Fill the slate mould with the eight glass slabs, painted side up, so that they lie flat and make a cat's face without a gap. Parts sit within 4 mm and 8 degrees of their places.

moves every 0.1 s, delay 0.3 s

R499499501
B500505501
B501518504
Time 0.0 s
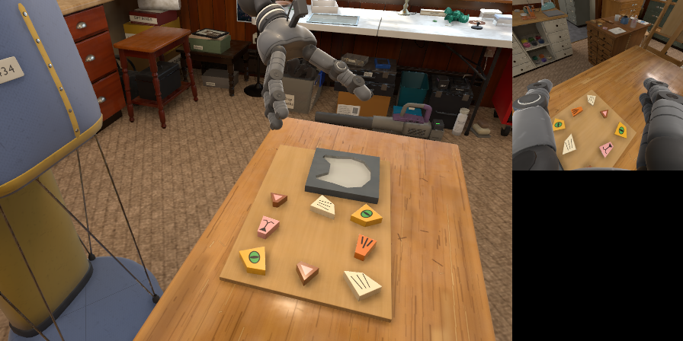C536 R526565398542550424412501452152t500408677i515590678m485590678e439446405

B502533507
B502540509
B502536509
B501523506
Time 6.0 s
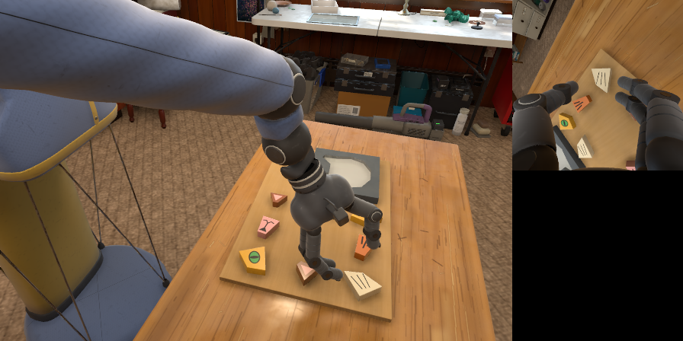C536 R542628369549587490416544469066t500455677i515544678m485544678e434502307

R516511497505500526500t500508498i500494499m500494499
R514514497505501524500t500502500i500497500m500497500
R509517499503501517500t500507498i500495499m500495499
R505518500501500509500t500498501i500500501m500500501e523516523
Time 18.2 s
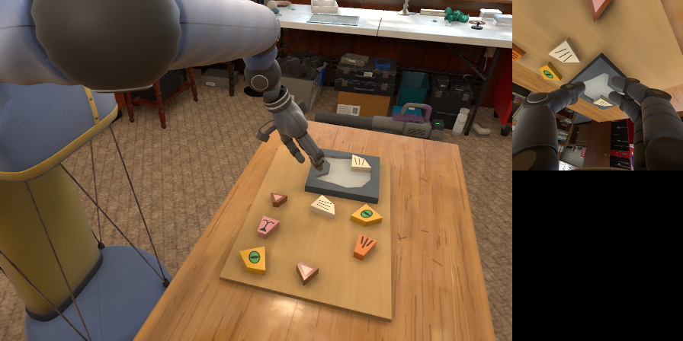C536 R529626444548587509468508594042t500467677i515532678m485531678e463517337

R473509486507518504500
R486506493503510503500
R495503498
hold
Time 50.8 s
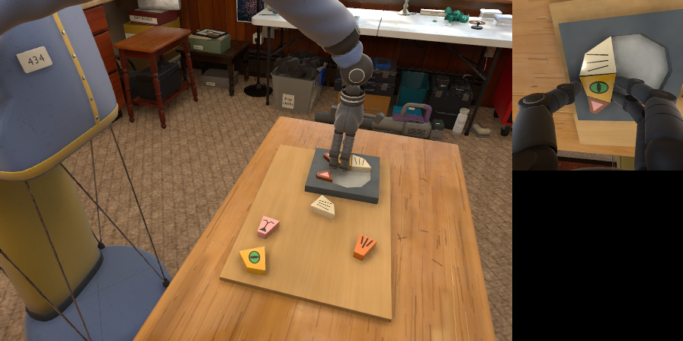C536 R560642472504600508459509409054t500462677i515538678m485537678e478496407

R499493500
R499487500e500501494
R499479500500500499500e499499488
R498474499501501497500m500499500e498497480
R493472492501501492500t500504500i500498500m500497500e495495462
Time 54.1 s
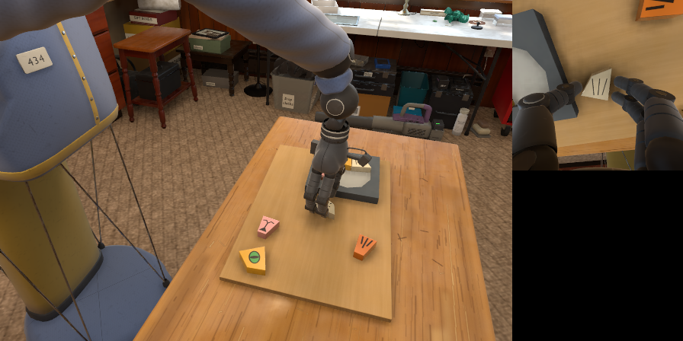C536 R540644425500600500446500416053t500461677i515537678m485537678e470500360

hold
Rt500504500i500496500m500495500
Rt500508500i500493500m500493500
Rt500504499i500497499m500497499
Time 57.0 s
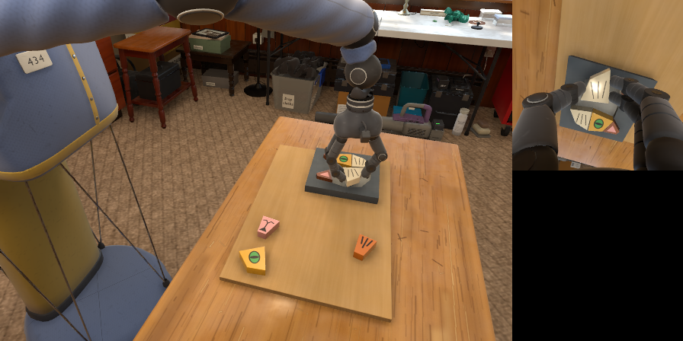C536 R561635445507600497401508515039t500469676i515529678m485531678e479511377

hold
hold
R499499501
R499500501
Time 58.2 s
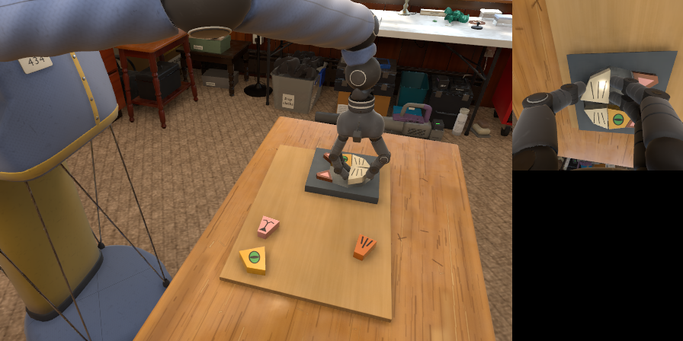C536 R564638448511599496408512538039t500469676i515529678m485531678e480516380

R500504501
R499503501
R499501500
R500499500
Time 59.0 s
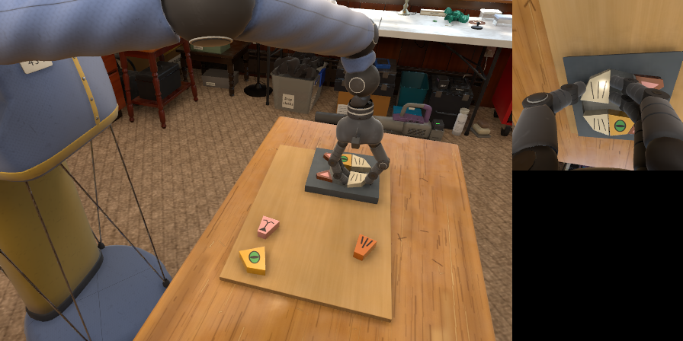C536 R564642447511599496409511540039t500469676i515529678m485531678e481519380

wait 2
Rt500504499i500497499m500496499
Rt500499500i500501500m500501500
Rt500498500i500502500m500502500
Rt500497500i500503500m500503500
hold
Ri500503500
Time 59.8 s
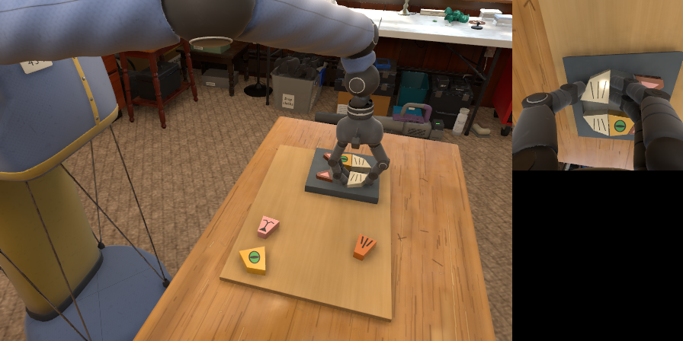C536 R564642447511599496409511540040t500468676i515529677m485531678e481519380

R499495501i500503500
R499490501t500499500
R499482501500501499500
R499474501500501498500t500498500i500502500m500502500
R494471496501502495500t500491500i500509500m500510500
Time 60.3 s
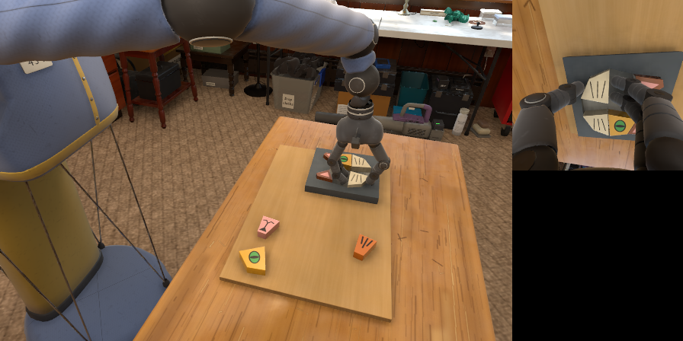C536 R564642447511599496409511540045t500465676i515532678m485534678e481518380

R486473490503504491500
R476480480505507487500e478481444
R466489472507510485500e472486433
R458495467508512485500e468497427
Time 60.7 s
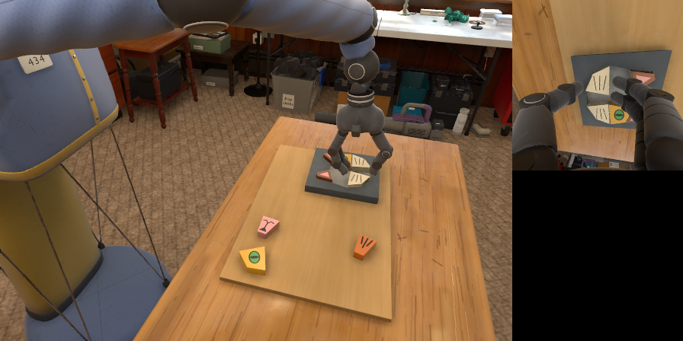C536 R563632447514599496410515541051t500462676i515536678m485536678e479513376

R453499463509514486500e465506427
R451500460509515487500e463509432
R449500459508516491500e463509439
R449500458507516496500e464507448
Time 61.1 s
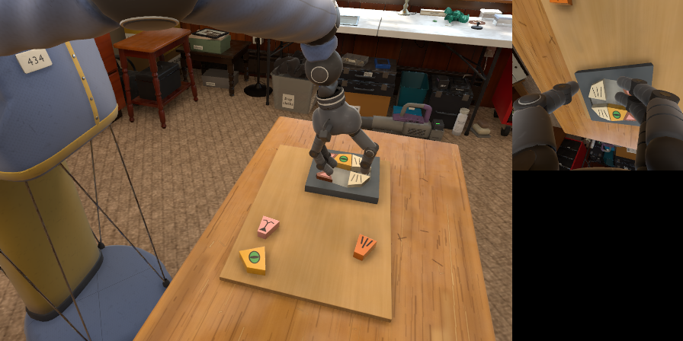C536 R553627438532595500419527552064t500456676i515542678m485543678e468507349

R450500458506516500500e465503456
R450500458505516502500e465501460
R450499458505517503500e464500462
R451500458504517503500e465500466
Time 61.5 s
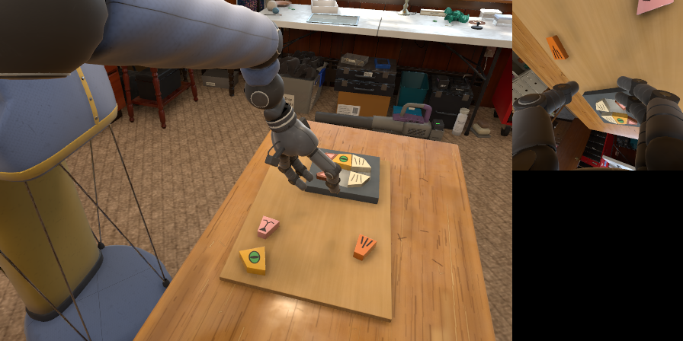C536 R530626418548588502441531574065t500456676i515543678m485543678e452509324

R451503457504517503500e463502467
R453506460504516503500e463503469
R459508465503514502500e468507474
R469509473501511502500
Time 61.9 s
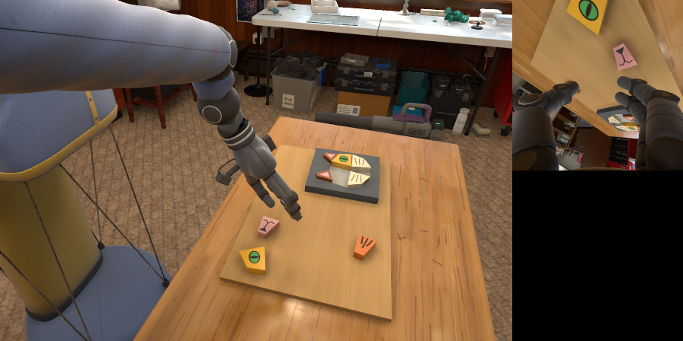C536 R509627400547588498460523589065t500456676i515543678m485543678e437508308

R481508483500507502500
R491505493500504501500
R497502499
hold
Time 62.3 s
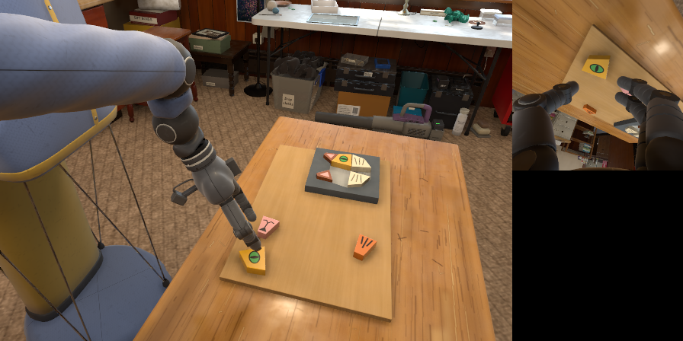C536 R492630385544589494478518596065t500456676i515543678m485543678e423510296

R500499501
hold
R500499501500500502500
R503500501501500506500
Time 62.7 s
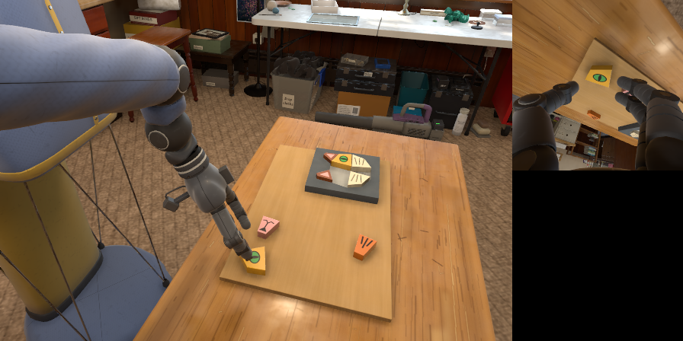C536 R490632383543590492481517597065t500456676i515543678m485543678e422512295

R507503500502500511500
R511506499503500517500
R514508499504501522500
R514511499504501523500e522502516
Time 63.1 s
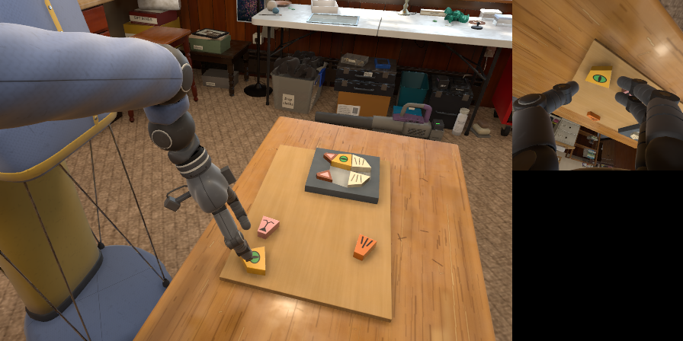C536 R490632383540591493481516597065t500456676i515543678m485543678e423511295

R512514500504500520500
R508517500502500513500
R503518499501500506500
R500515500500500502500
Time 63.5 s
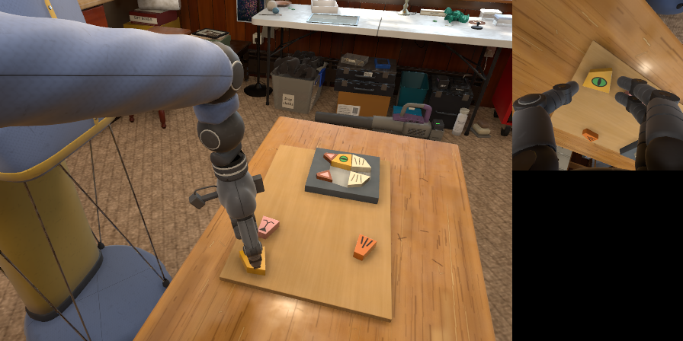C536 R495636382513599498478505597065t500456676i515543678m485543678e429512300

R499509501
hold
hold
R500499501
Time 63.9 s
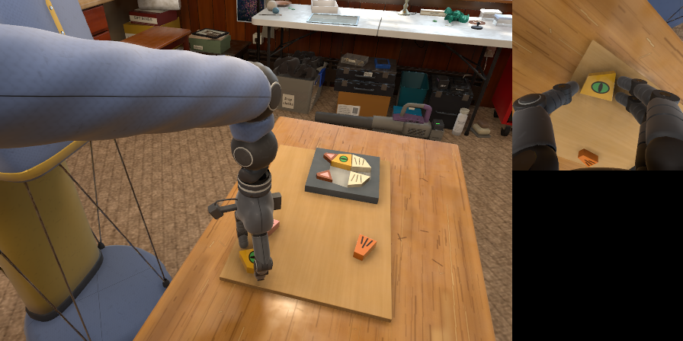C536 R497644381500600500478500598065t500456676i515543678m485543678e435516303

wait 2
Rt500501500i500499500m500499500
Rt500510500i500490500m500490500
Rt500502500i500499500m500499500
Ri500500501m500500501
Rt500501500i500499500m500499500
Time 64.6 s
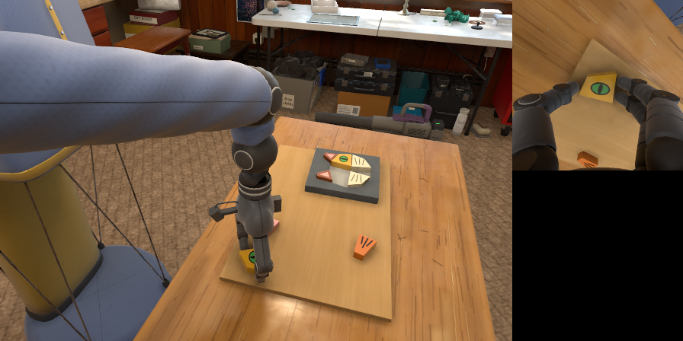C536 R497645382500600500478500598065t500456676i515543678m485543678e435517304

Rt500506500i500495500m500495500
Rt500511499i500492499m500492499
Rt500500501i500499500m500499500
Rt500503499i500497499m500497499
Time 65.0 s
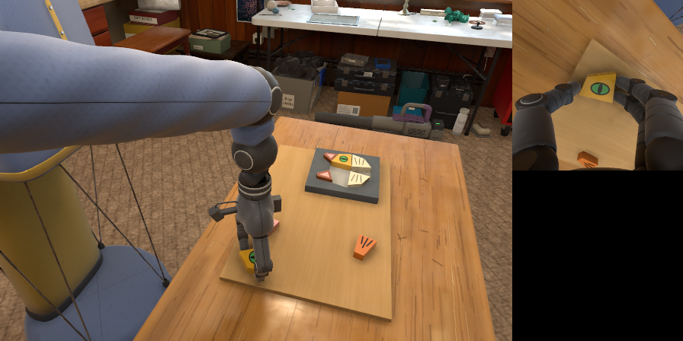C536 R497645382500600500478500598058t500459676i515540678m485540678e435517304

Rt500506498i500494499m500494499
Rt500510498i500492499m500492499
R499495501i500493499
R499491501t500510498i500492499m500492499
R500486501
R500481502e497489500
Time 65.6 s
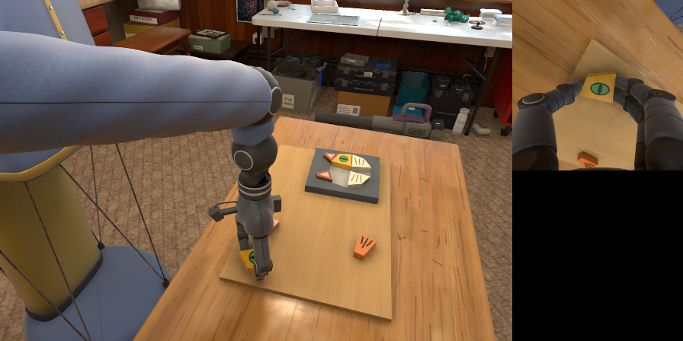C536 R497645382500600500478500598053t500462676i515537678m485538678e435517304

R505479508500501500500e502487505
R511480516500502500500
R521486528500504500500
R533491540500506500500
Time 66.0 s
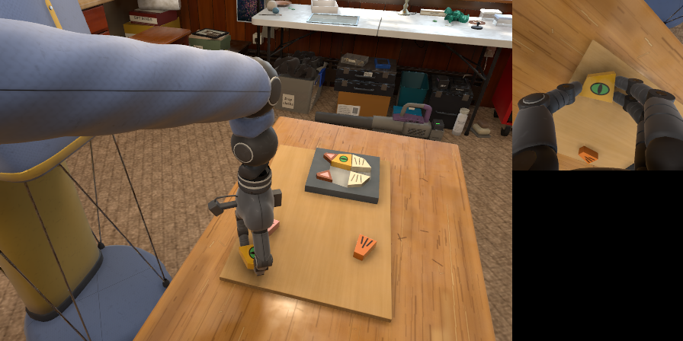C536 R497641382500600500478500598053t500462676i515537678m485538678e434514304

R540496550500507500500e544502546
R543498555499508500500e545504550
R545498557499508500500e544505554
R544498556499508499500e541506557
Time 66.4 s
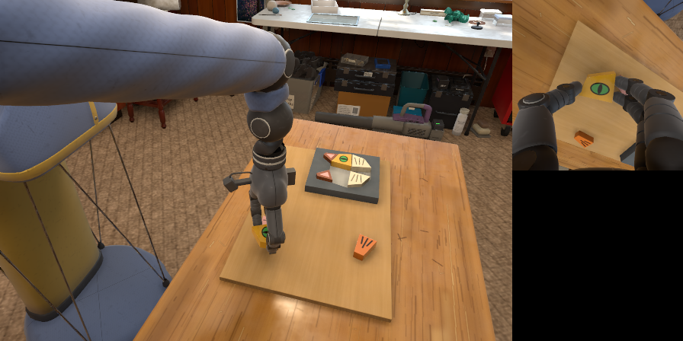C536 R506635392500600500483500599053t500462676i515537678m485538678e443511313

R545498556498508499500e539506561
R545498556497507499500e537507566
R544498556497507499500e534507570
R543499554496507499500e530508573
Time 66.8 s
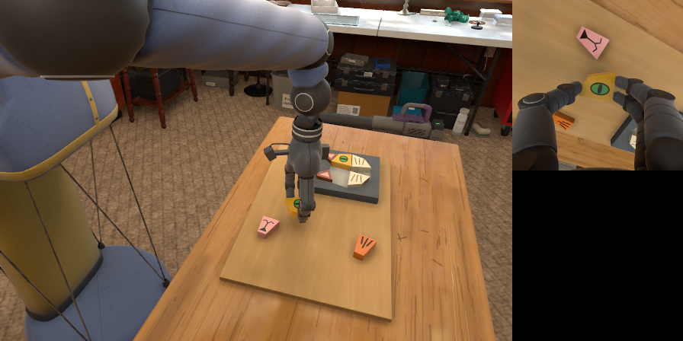C536 R525635415499600499495501600053t500462676i515537678m485538678e462512336

R539500549496507499500e523499573
R533501542496506499500e516486575
R523500529496504498500e509484560
R513498517e505494535
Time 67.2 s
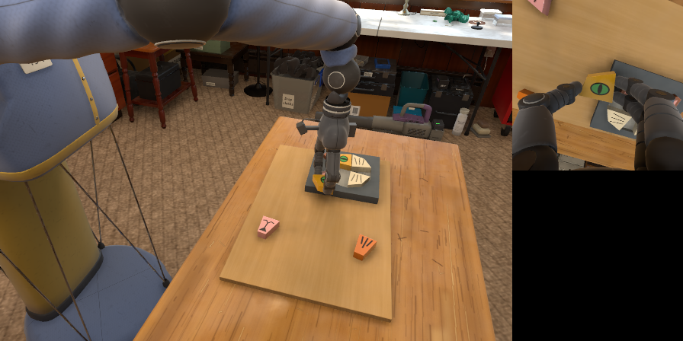C536 R543635438498600495506506600053t500462676i515537678m485538678e476514366

R506499506499501499500e502501514
hold
R499499500500500499500
R499498500
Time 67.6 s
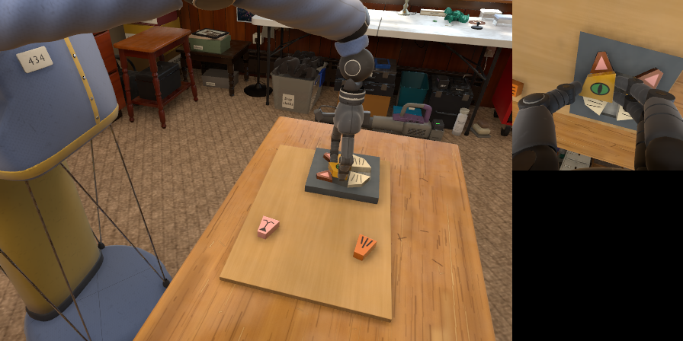C536 R554636451498599490512511599053t500462676i515537678m485538678e480509390

hold
hold
R499499501499500499500
R499499501498501499500
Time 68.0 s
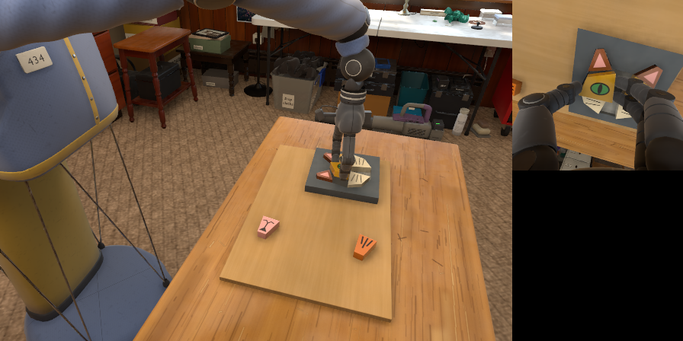C536 R554636452499599490512511599053t500462676i515537678m485538678e481509391

R499499502497502499500
R499499503496503498500
R499500503495504497500
R499500503495504497500
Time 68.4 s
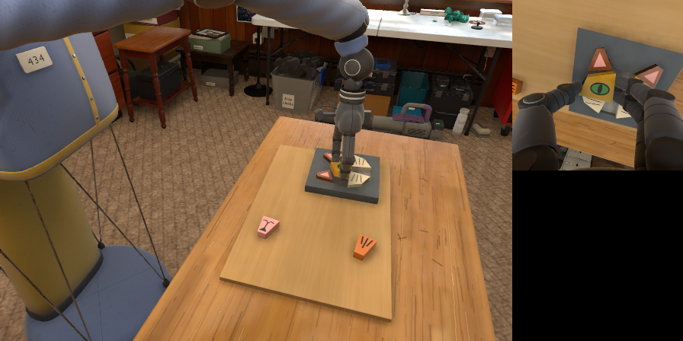C536 R554636452500599489513511599053t500462676i515537678m485538678e481509391

R500500502496503498500
hold
hold
R499499501
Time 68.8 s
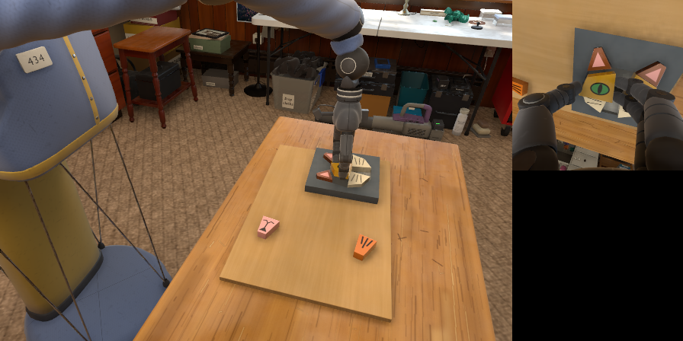C536 R555636452502598482518517597053t500462676i515537678m485538678e481509396

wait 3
R499499501
R499501501
R499503502
R499504501
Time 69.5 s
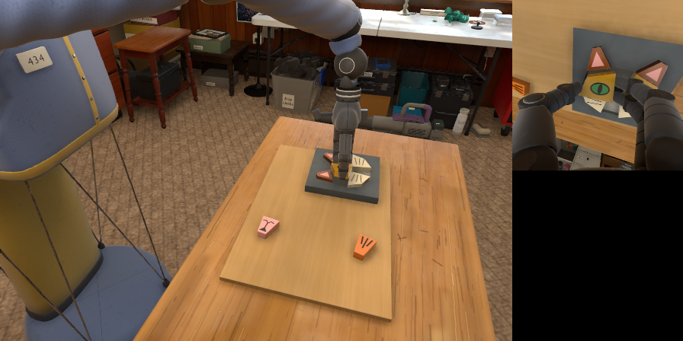C536 R555637452502598481520519596053t500462676i515537678m485538678e481509397

R499504500
R499504497
R499499501
R500498502
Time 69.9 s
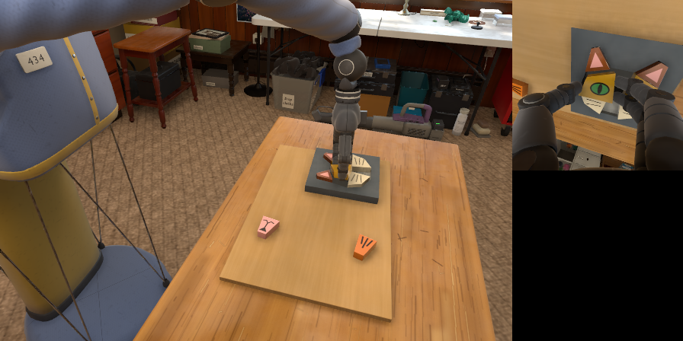C536 R555638453503598481520519596053t500462676i515537678m485537678e482510398

hold
hold
hold
hold
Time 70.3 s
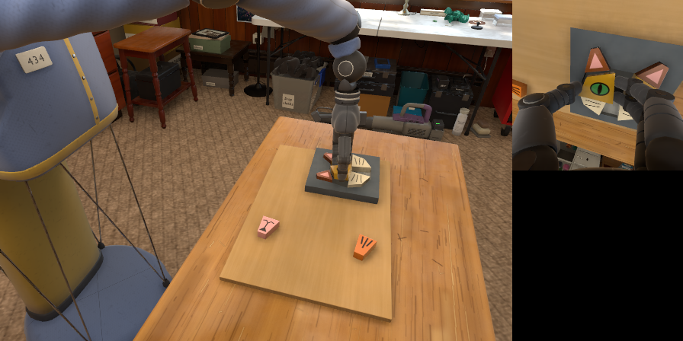C536 R555639453503598481520518596053t500462676i515537678m485538678e482510397

R499498501
R499495501
R499491501
hold
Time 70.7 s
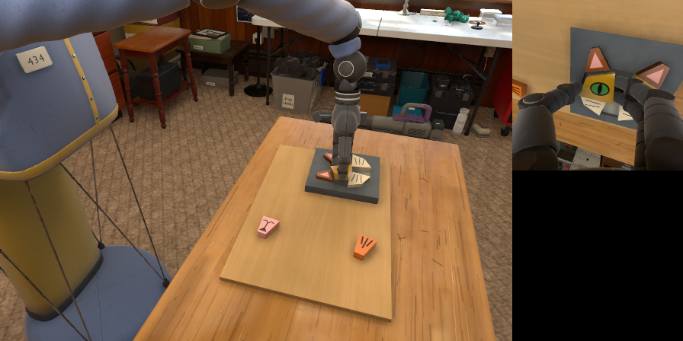C536 R555639453503598481520518596053t500462676i515537678m485538678e482510398

hold
hold
hold
hold
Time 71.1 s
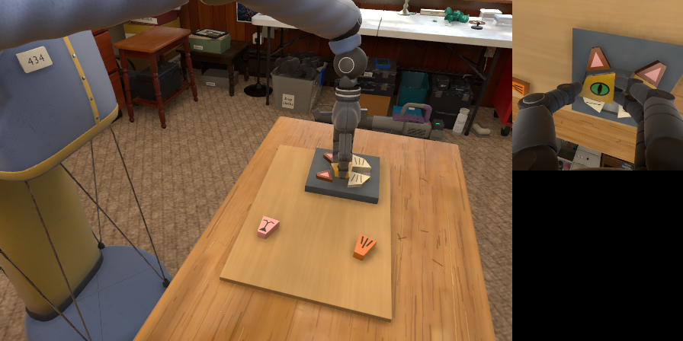C536 R555637453503598481520519596053t500462676i515537678m485538678e481509397

R499499500
R498501499
R498503499
R499504500
R500504501
R499503500
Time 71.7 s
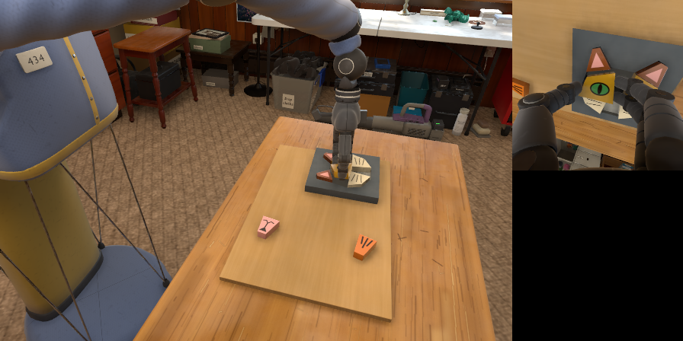C536 R554637452502598481520519596053t500462676i515537678m485538678e481509397

R499502497
R499498501
hold
hold
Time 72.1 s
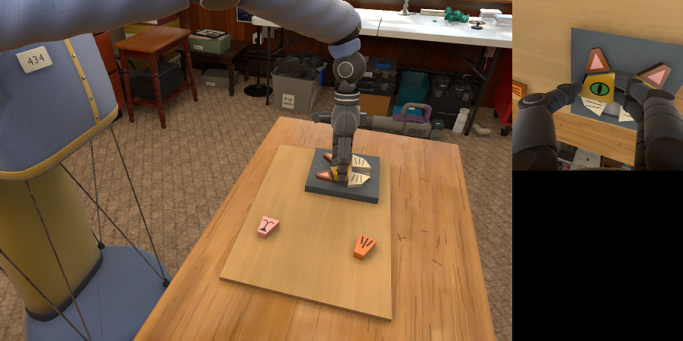C536 R554639452503598481520518596053t500462676i515537678m485538678e482511397

hold
hold
hold
R500495501
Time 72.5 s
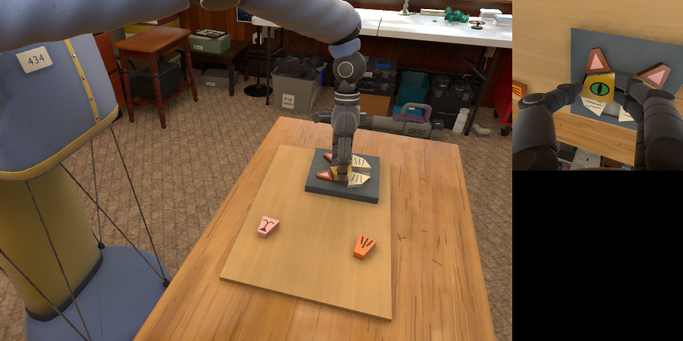C536 R554639452503598481520518596053t500462676i515536678m485538678e482511397

R500492501
R499492501
hold
R499498501
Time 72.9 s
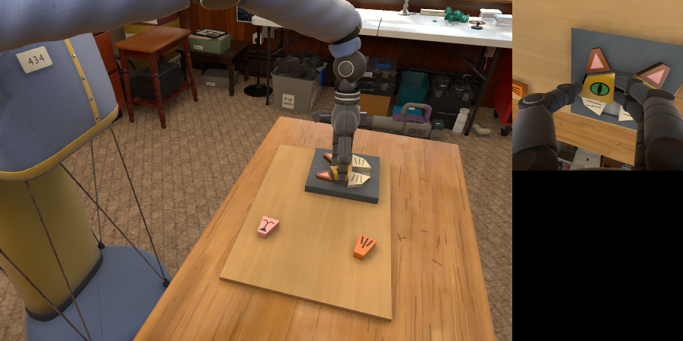C536 R554638452502598481520519596053t500462676i515536678m485538678e482511397

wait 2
R500498501500500501500
R500498501500500503500
R500498500501500505500e502505510
R500499500502500506500e501501512
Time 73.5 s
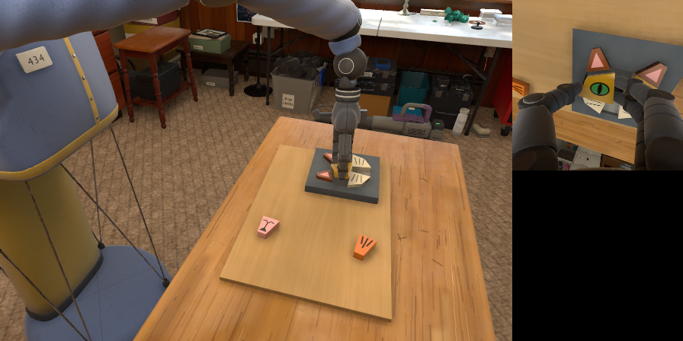C536 R554637453502598481520519596053t500462676i515536678m485538678e481510397

R500498500502500507500
R500497500502500507500e501502516
R500498500502501505500
R500498500501501504500
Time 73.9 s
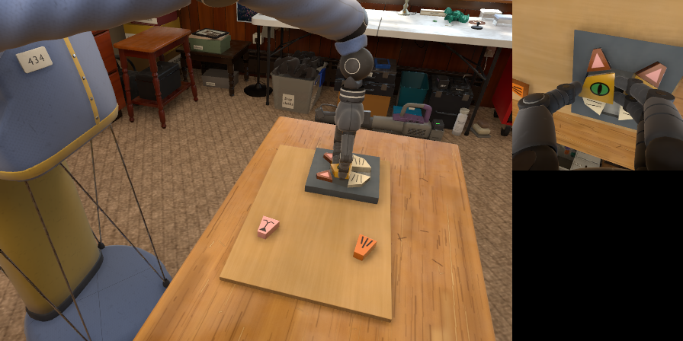C536 R555637452496598482519518597053t500462676i515536678m485538678e482510400

R499499501
hold
hold
hold
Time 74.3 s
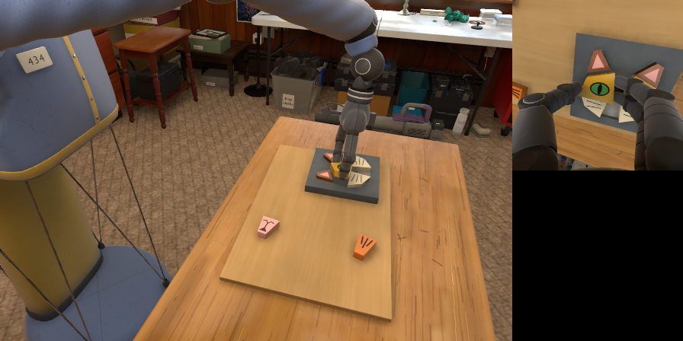C536 R555637452488598485518517597053t500462676i515536678m485538678e482510404

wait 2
R498500502
R497501503500499500500
R497503502
R498503501
R499504499
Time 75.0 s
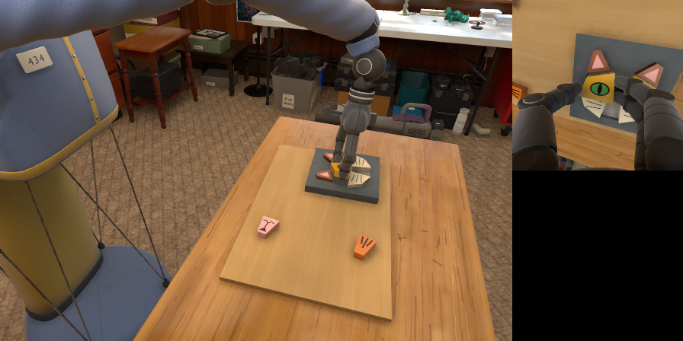C536 R555637452487598485518517597053t500462676i515536678m485538678e482511405

R499503498
R499502496
R499500497
R499500498
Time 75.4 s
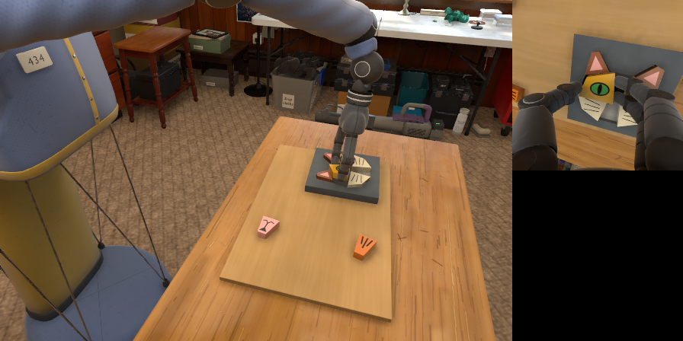C536 R554639453487598485517517597053t500462676i515536678m485538678e482512405

R499501500
R499502500
R500501500
R500500499
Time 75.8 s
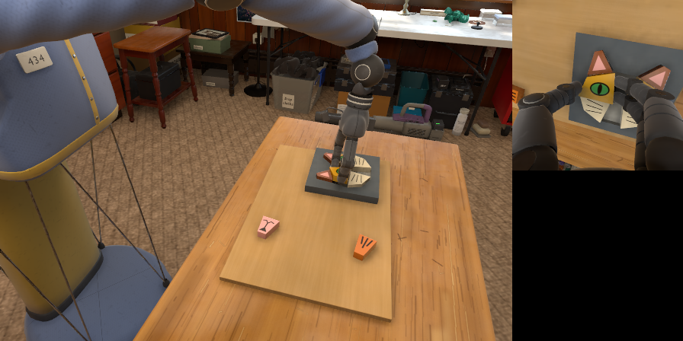C536 R554640451487598485517517597053t500462676i515536678m485538678e482512404

R500501500
hold
R499498501
hold
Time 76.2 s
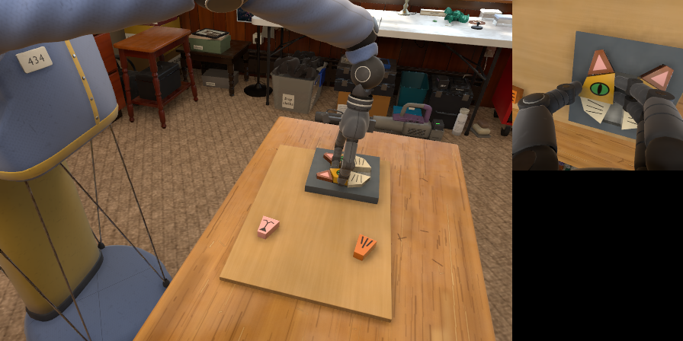C536 R554641451487598485517517597053t500462676i515536678m485538678e483513403

hold
R499499501
hold
hold
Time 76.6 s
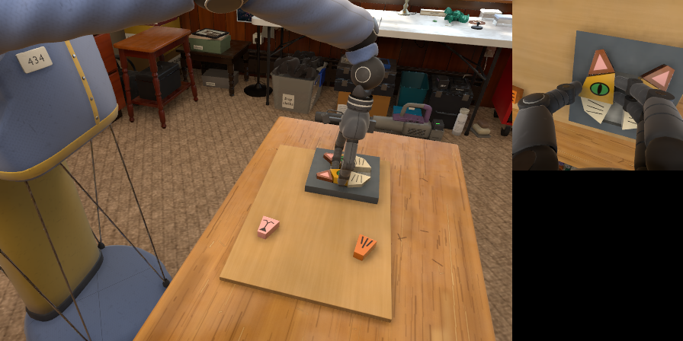C536 R554641451488598485517517597053t500462676i515536678m485538678e483513403

Ri500494499
Rt500505499i500497499m500496499
R499499501500500500500t500499500i500501500m500501500
Rt500498500i500502500m500502500
Rt500497500i500503500m500503500
Ri500503500m500504500
hold
Rm500504500
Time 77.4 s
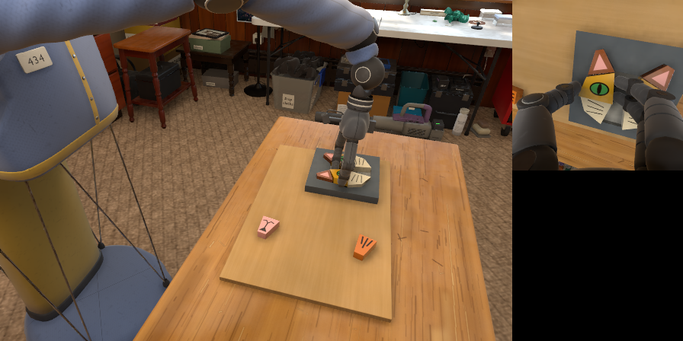C536 R554641451488598485517517597056t500460677i515538678m485538678e483513403

Rm500504500
R499496501m500505500
R499491501
R499483500500500499500m500505500
